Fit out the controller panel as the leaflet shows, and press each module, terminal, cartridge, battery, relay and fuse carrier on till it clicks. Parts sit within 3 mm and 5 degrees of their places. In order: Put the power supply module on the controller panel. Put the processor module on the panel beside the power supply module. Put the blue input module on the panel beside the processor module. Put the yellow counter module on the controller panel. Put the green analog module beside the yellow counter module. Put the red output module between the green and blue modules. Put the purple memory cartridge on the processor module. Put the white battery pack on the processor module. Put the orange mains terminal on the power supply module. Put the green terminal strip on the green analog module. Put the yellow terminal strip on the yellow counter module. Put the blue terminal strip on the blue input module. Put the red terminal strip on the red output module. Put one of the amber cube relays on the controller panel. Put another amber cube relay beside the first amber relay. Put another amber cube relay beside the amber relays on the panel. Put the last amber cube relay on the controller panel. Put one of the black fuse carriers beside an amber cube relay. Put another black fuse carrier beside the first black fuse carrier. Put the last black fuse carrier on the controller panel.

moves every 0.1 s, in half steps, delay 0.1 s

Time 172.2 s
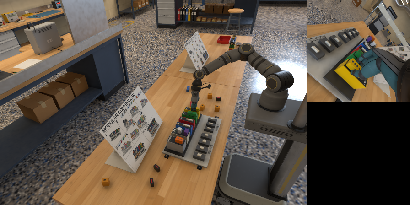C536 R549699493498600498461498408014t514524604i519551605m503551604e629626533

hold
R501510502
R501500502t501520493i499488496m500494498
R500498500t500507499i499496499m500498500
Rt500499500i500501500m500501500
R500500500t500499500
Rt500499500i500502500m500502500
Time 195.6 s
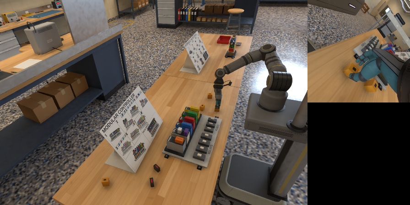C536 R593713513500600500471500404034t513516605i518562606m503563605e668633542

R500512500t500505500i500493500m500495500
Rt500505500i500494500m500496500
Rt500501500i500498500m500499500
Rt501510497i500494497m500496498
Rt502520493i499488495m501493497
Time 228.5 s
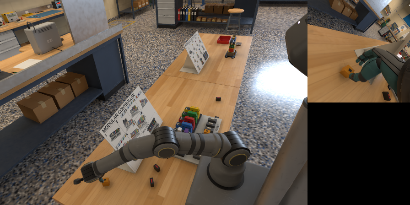C536 R421705382500600500491500600038t513514604i518564605m504564605e498626360

hold
hold
R499498503
R499496503
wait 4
R503524501498502501500
R505548502
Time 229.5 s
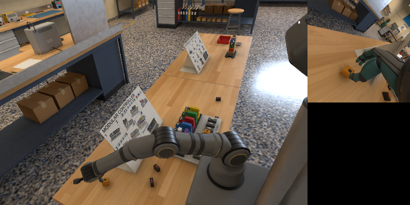C536 R421705382500600500491500600038t513514604i518564605m504564605e498626360

R505560502
R504556503t500503500i500497500m500498500
R501540502t500509500i500492500m500493500
R501524502t500504500i500496500m500497501
R501512502t500508499i500496499m500498500
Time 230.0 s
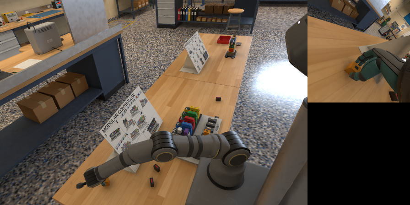C536 R422715383500600500492501600027t513520604i518559605m504559605e496631360

Rt500501500i500498500m500499500
Rt500503500i500496500m500495500
Rt500503500
Ri499500500m500495500
Rt500507498i500496499m500499499
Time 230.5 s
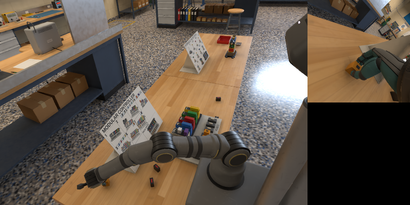C536 R421715383500600499492500600022t513522604i518556605m504556606e496632360

Rt501517495i499489497m500496498
Rt503525490i499483494m500493496
R501496502m500492497
R505480502500492500500t503524491i500482494m500491497
R508464503500484500500
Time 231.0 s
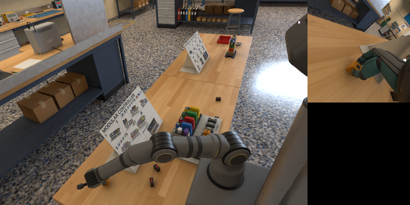C536 R422715383500600499491501600018t513525604i517555605m503556605e496631360

R515452504501470502500
R521452507500460500500
R529456508500452500500
R531460509500450500500
R533462508500448500500
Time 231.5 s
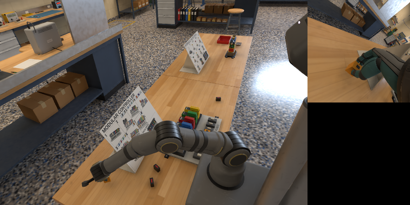C536 R425707383500600500470500595018t513524604i518555605m503555605e501619360

R533464508500448500500
R533464508499448498500
R535464507499450498500
R536464509499450498500
R536464509500450500500
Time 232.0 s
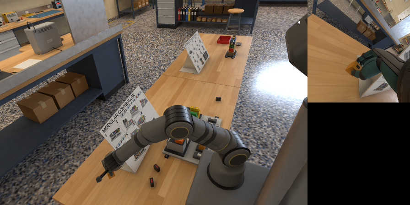C536 R431700385500600500440500580018t513524604i518555605m503555605e509605362

R536464509500448500500
R535464507500448500500
R533464508500448500500
R533464508499448498500
R534466510499448498500
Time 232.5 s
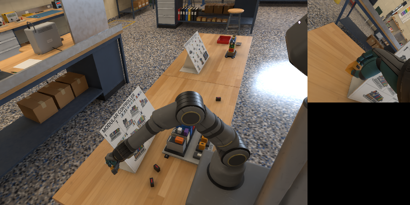C536 R438693386500600500414500552018t513524604i518555605m503555605e521594368

R534466510499448498500
R534466510498448501500
R531464509498452501500
R521472507500464500500
hold
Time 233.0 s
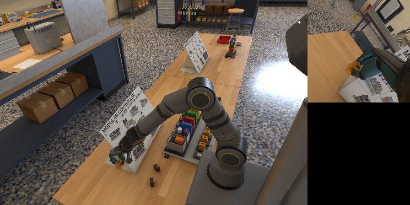C536 R444686388500600500402500521018t513524604i518555605m503555605e530590381

R505492502500490500500
hold
hold
hold
hold
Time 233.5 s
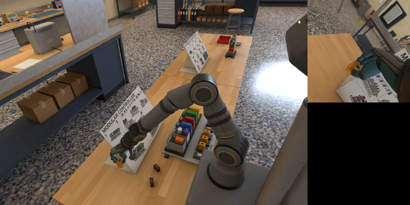C536 R445686388500600500401500517018t513524604i518555605m503555605e532589383

B495496500
B487490499
B477482499
R505496502 B469475499
B461468499
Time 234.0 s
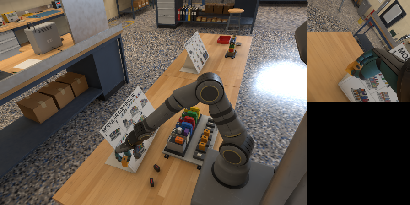C536 R452686390501600500402501517018t513524604i518555605m503555605e538590384

B454463498
B449459498
B446457498
B445456498
B445456497
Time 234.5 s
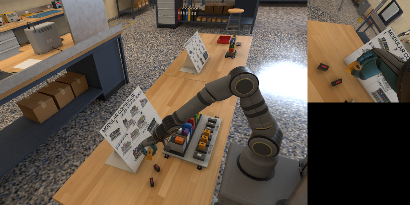C536 R486686399501600500402501518018t513524604i518555605m503555605e573590393

B447458498
B451461498
B457466498
B464471498
B472478499
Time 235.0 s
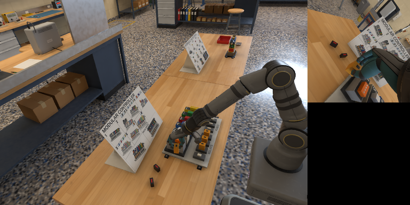C536 R516685407500600500402500519018t513524604i518555605m503555605e603590400

B482486500
B492494500
hold
hold
hold
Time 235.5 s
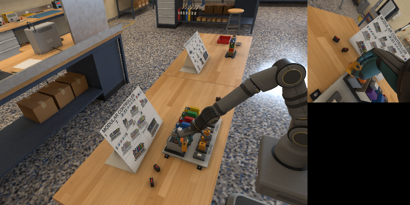C536 R521686408501600500402501519018t513524604i518555605m503555605e609590401

Rt502524490i499483493m501492497
hold
hold
R511506503500484500500
R519512506500470500500
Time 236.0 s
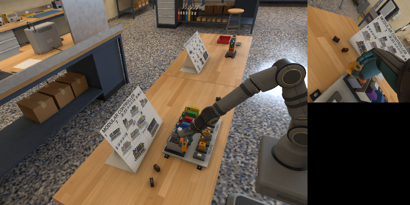C536 R522686408501600500402501518018t512524604i519554605m504556605e609590402

R527516509500456500500
R530516509500452500500
R531514509498450501500
R531512509498448501500
R530510509498448501500
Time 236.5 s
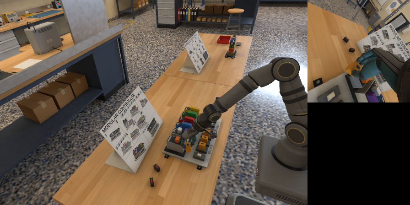C536 R527689409501600500401501487018t512524604i519554605m504556605e615595419

R530510509498448501500
R530512509498448501500
R531514511498448501500
R531514511500448500500
R531514511501448502500
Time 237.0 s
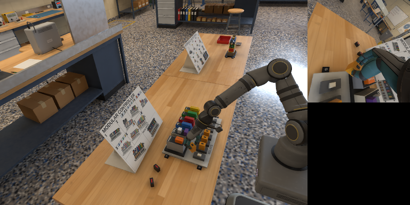C536 R533692411501600500411501454018t512524604i519554605m504556605e624609438

R531514509501450502500t504525491
R530516507498450501500
R530518507500450500500
R529518508499448498500
R530520507499448498500
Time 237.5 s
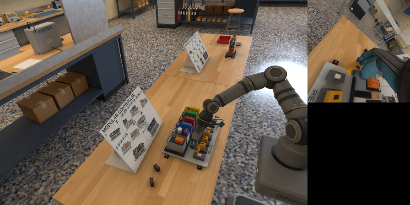C536 R539695412500600501431500427018t512524604i519554605m504555605e628623446

R529522508499450498500
R523530506500456500500e495554516
R515538503500466500500
R508532503500478500500t505525490
hold
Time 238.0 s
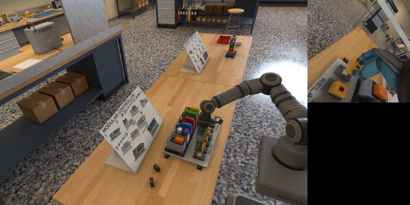C536 R543701413500600500454500411019t512524604i519554605m504555605e627632449

hold
R500502500
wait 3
R498512501
R497524504499500503500
R497532504
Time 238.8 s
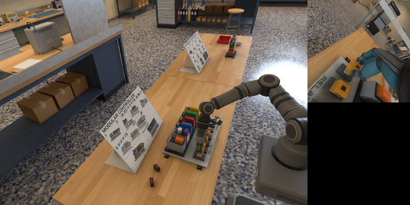C536 R543703414500600500456500410018t513524604i519554605m504555605e626634449

R499532503
R498528501
R500528500
R500532500
R500534500
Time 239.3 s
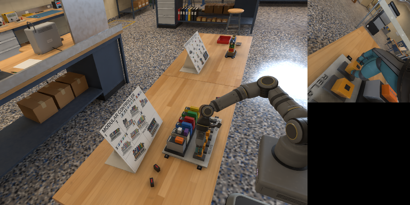C536 R543707414499600500455499410018t513524604i519554605m504555605e626636449

R498528501
R500524500t502525491i498485495
hold
hold
hold
R498510501
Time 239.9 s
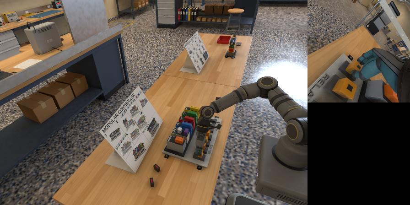C536 R543708414498600500456499410018t512523604i517554604m504554604e625637449

R498498501t502520494i500488497m500495499
R498496501t501507498i500496499m500498499
Rt500499500i500501500m500501500
Rt500499500
Rt500499500i500502500m500502500
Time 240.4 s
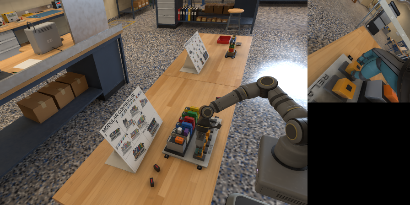C536 R543708414499600500456499410023t513521604i517556605m504556604e626636449

Rt500499500m500502500
Ri500502500
Rt500499500i500501500m500500499
R500496500t500498500i500501500m500501500
R496472500500502500500
R485448497500506500500t500498500i500502500m500502501
R450438490500512500500i500502500m500502501
R411444481499518498500i500503500
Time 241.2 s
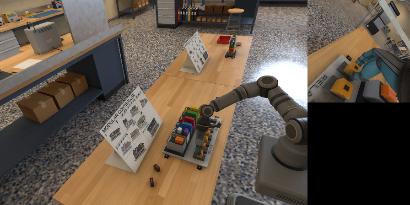C536 R542705414499600500455499411027t512519604i517558605m504558604e626634449

R378460473499522498500m500502500e403494473
R360476469499524498500
R355488467500526500500m500501500
R352496466500526500500
R352502466501526502500
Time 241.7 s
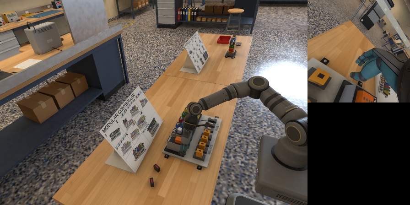C536 R519697408500600500442500419030t512518604i517561605m504561605e604633441

R352508466501526502500
R359520467501526502500
R370530470501524502500
R400548477501520502500
R434558485501516502500
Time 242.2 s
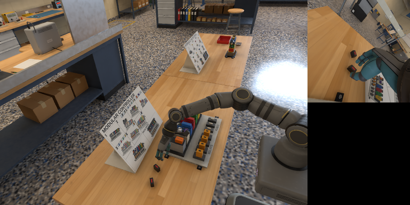C536 R494699402501600499431500428031t512518604i517561605m504561605e587639428

R465550493
hold
hold
hold
hold
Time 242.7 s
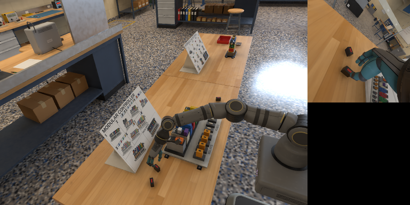C536 R485707400500600500426500433031t512518604i517561605m504561605e580646419

hold
R502522499
R502544499
R502556499
R502552499t500502500i500499500m500498500
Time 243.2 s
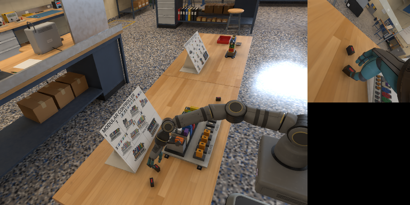C536 R485712400500600500426500433031t512518604i517561605m504561605e579648419

R502538499t500508500i500493500m500492500
R502524499t500511500i500489500m500489500
Rt500502500i500498500m500499500
Rt501509498i500495499m500498499
R501502502t502518493i500490496m500495497
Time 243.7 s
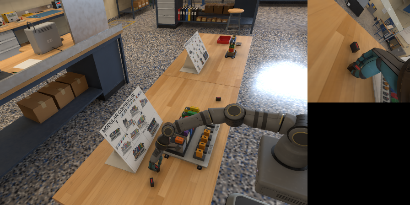C536 R486717399500600500426500433016t512526604i518554605m504555605e579651418

Rt503525490i499484494m500491497
hold
Rm500492497
Ri500485494m500492497
hold
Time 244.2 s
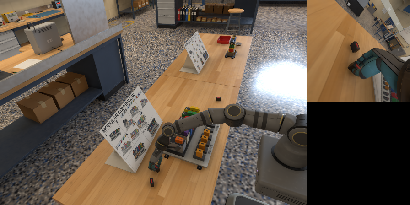C536 R486717400500600500426500433011t513529603i516553604m503553605e579651418

R501494502
R503470501500498500500
R507438505500496500500e511470521
R522406516501494502500
R540388529500490500500
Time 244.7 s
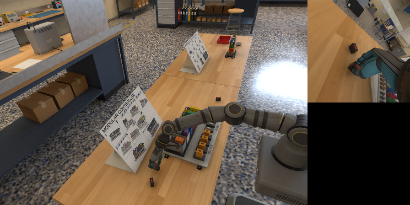C536 R486711400500600500427500432011t513529603i517553604m503553605e580647420

R563386548500488500500
R581394562498486501500
R598412573498486501500
R608426579498484501500
R616442584497484499500e605468569
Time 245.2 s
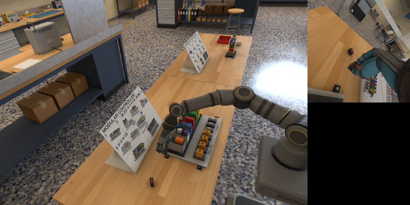C536 R501691411498600500433499426011t513529603i517553604m503553605e595634435

R619452587497484499500t501521491e606478562
R621464591497486499500e607488555
R622472592497486499500
R622480592497486499500
R625488593497484499500
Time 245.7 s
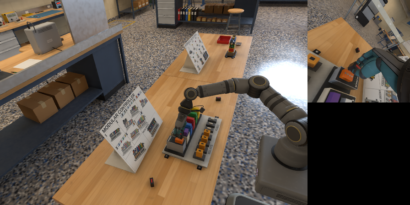C536 R521685427498600499439498421011t512529603i517553604m503553605e611631444

R625496593497484499500
R625504593497484499500
R624512592497486499500e588518513
R621520591497486499500e582524510
R621532591497486499500e573530507
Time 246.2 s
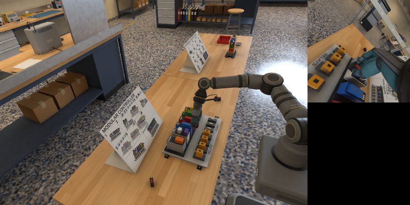C536 R544685445498600497447497415011t512529603i517553604m503553605e630631449

R617542588497484499500e563530504
R607562580498486501500e549536504
R591576568500486500500e536542504
R563584548500490500500
R537584528499492498500
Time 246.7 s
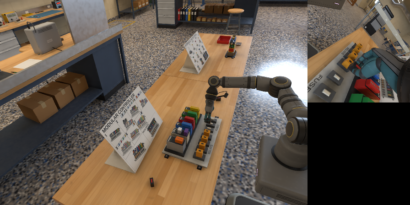C536 R565695461498600496455496411011t512529603i517553604m503553605e642638450

R517562511
hold
hold
hold
hold
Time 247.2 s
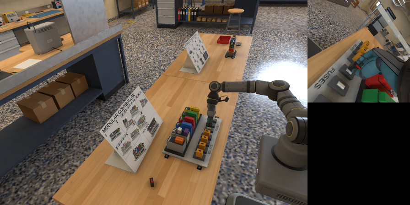C536 R568704463499600496457495410011t512529603i517553604m503553605e642643451

hold
R498508501502498499500
R498518501504498498500
R498526501
R498528501
R499528498
R499526498
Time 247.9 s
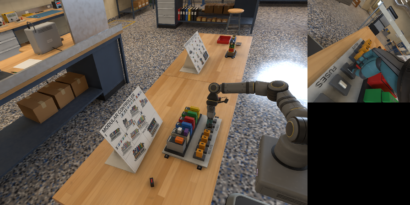C536 R568708463499600497458497409011t512529603i517553604m503553605e641645451

R500526500
R501530502
hold
hold
Rt504522490i500486495
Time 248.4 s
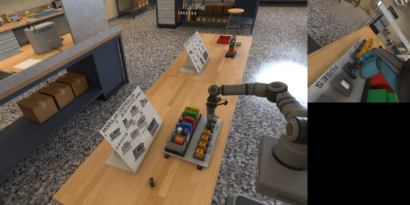C536 R568710463499600497458497409011t512529603i517552604m503553604e641646451

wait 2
R501508502
R501500502t502516494i500489497m501494498
R500498500t501506498i500496499m500498499
Rt500499500i500501500m499500500
Rt500499500m500501500
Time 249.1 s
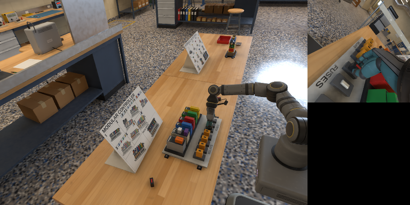C536 R568710463499600497458497409013t512528603i517554605m503554604e641645451

R500496500m500499500
R499470498500502500500m500501500
R494442492500506500500t500497500i500503500m500504500
R477422464501514502500t500491500i500508500m500507500e521464496
R459420433500522500500t501490501
R441432407500528500500t501494501i500504501m501503501
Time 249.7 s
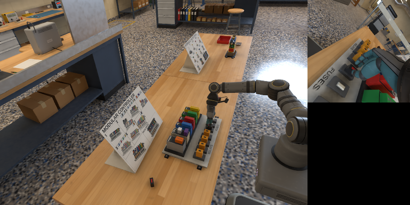C536 R567704462499600497456497410021t512524603i517558605m503558605e643642451

R428444391500530500500i501500501
R420458384500532500500
R414468380500532500500
R409476380500532500500e458456492
R405480380500532500500
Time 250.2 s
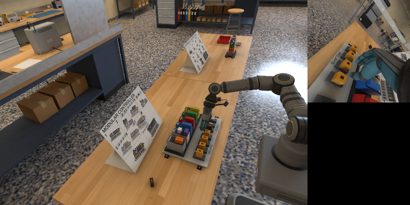C536 R554693442499600499439498421031t513518604i518561606m504561606e643632449

R400486385500532500500
R397488387501534502500
R392492391501534502500
R390496395501534502500
R385498399499532503500
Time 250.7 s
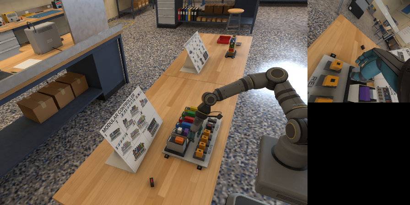C536 R534690418500600500422500437031t513518604i518561606m504561606e624620444

R383502403499532503500
R380504407501532502500e377468426
R377508410501534502500
R373512415501534502500
R372516417501534502500
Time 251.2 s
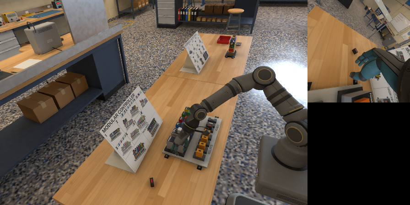C536 R514691401500600500412500453031t513518604i518561606m504561606e606614434

R369522421501532502500
R369528426503532501500
R374540434503532501500
R387552443503530501500
R416564460504524503500
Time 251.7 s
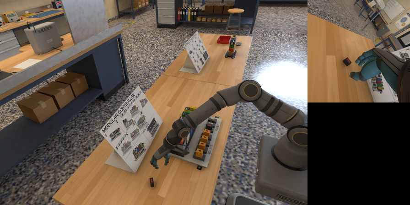C536 R488697385501600499403501475031t513518604i518561606m504561606e581622410

R447568476502518504500
R472554490
hold
R496514500
hold
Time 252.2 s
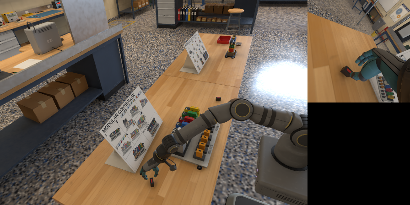C536 R479707380500600500401500485031t513518604i518561606m504561606e575630403

hold
hold
hold
hold
R504522503500504500500
R505542502
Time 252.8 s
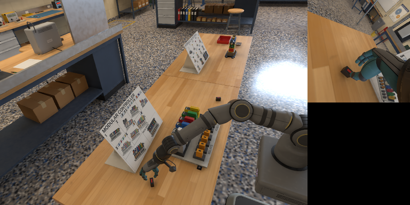C536 R479708380500600500401500485031t513518604i518561606m504561606e575630402

R507556501500504500500
R504552500t500503500i500496500m500497500
R503538501t500508500i500491500m500491500
R501524502t500511500i500494500m500489500
R500512500t500504500i500493499m500494499
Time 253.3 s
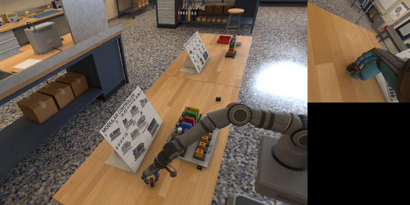C536 R479717380500600500401500487017t513524604i518554606m504554606e573634401

R500504500t500503500m500496499
Rt500504499i499495499
Rt501515495i499491497m500495498
Rt503524490i499485494m500492497
Rt503525489i499484493m500492496
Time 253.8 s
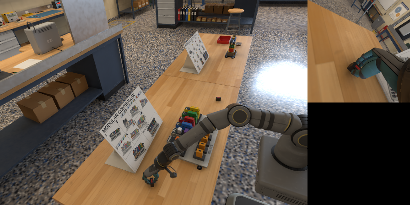C536 R479717380500600500401500487012t513526604i518551605m504551605e573635401

Rt503525489i499484493m500491496
hold
hold
hold
R502484504500504500500
R503454505500512500500e508464498
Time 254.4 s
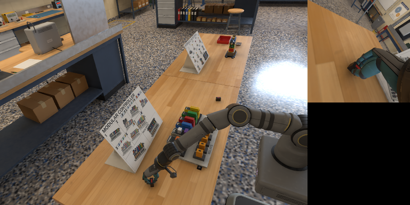C536 R479717380500600500401500487011t513527604i517551605m503551605e573635401

R504420516500524500500e516438496
R510394533500536500500
R517386559500546500500
R526390581500550500500
R534402597500552500500
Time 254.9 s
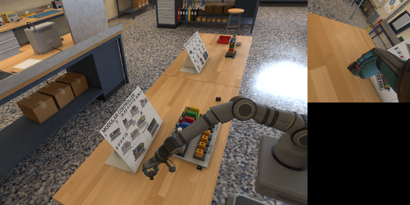C536 R480704384500600500400500503011t513528604i517551605m503551605e576624400

R541414610500554500500t502524489i500483493
R546428616500554500500
R552436622500554500500
R558446621500554500500
R565454622500554500500
